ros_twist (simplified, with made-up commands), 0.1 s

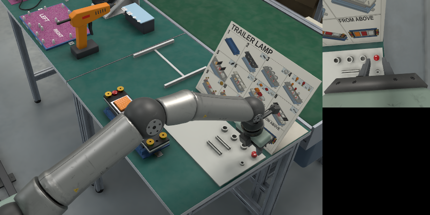R 796 -45 62, 29 -1 -96, -1 -100 0, 34. Base. Camera 38 -549 1089, 42 57 -70, 81 -59 1

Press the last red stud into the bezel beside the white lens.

twist: {linear: {x: 0.023, y: -0.001, z: -0.077}, angular: {x: 0.00, y: 0.00, z: 0.00}}
gripper: {position: 0.034}
cmd_vel: {linear: {x: 0.000, y: 0.000}, angular: {z: 0.00}}
